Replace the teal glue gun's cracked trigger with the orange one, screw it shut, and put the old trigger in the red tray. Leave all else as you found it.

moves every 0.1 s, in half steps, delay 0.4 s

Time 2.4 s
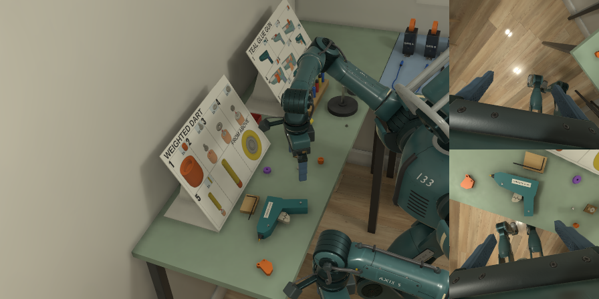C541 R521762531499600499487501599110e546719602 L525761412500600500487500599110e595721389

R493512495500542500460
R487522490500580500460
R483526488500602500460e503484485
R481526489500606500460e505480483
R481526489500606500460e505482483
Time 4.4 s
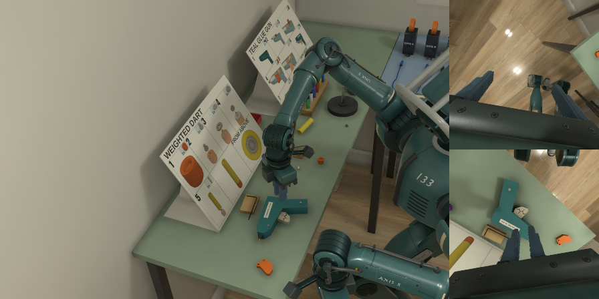C541 R507783522500600500536500407017e545710585 L524761412500600500487500599110e595721389

R483526488498608501500e486516486
R483526488498606501500e484520487
R483528488500606500500e487516480
R483528488500606500500
R483526488501606502500
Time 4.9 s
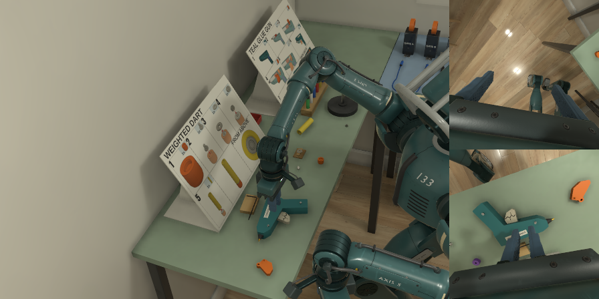C541 R503791519500600500444500417017e540714581 L524761412500600500487500599110e595721389

R484524490501600502500
R489514493500564500500
R496506498500524500500
hold
hold
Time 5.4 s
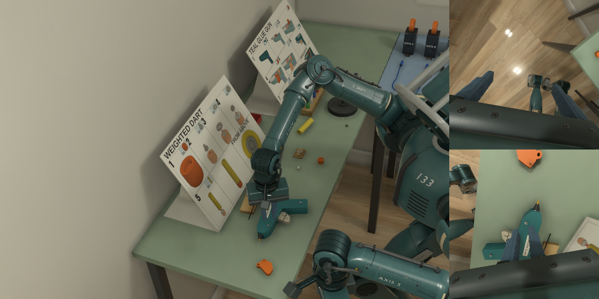C541 R498798516500600500400500499017e538717575 L524761412500600500487500599110e595721389

R500516500
R502530499
R502532499501500502500
R500522500
hold
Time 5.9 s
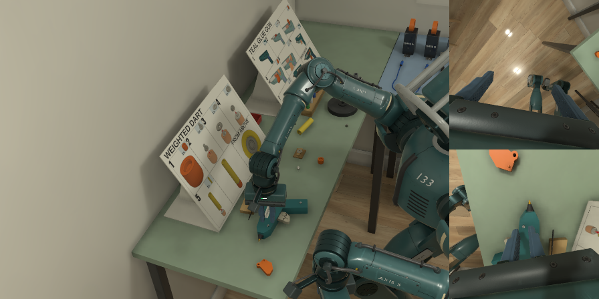C541 R497799515500600500402500518017e538716572 L524761412500600500487500599110e595721389

R501504502
hold
R500500500500500500483
R500500500
hold
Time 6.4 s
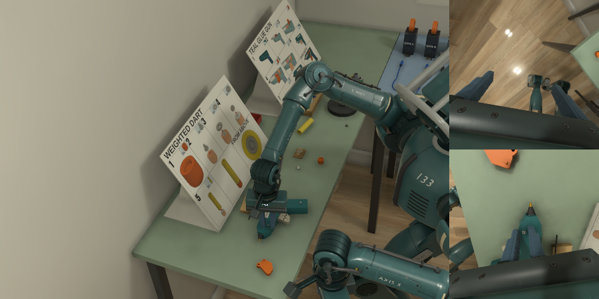C541 R497805515499600501402499518017e537718571 L524761412500600500487500599110e595721389

hold
R500500500500476500500
R500500500500432497500
R502500499500400497500e481538531
R500500500500390497500
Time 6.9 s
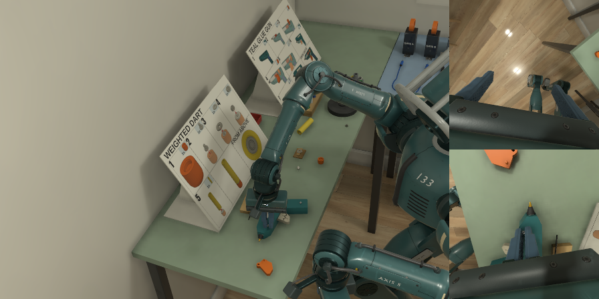C541 R497805515499600501402499518006e537718571 L524761412500600500487500599110e595721389

R500500500500388500500
R500500500500388500500
R500500500500388500500
R500500500500388497500
R500502500500388497500
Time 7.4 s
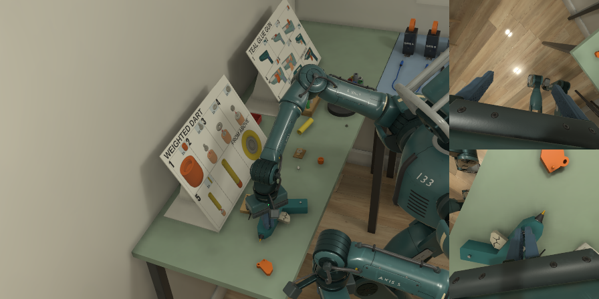C541 R497805515500600501414500449006e534724575 L524761413500600500487500599110e595721389

R500502500502388499500
R500502500500388500500
R500502500500386497500e497514505
R500502500500388497500
R500502500500388497500
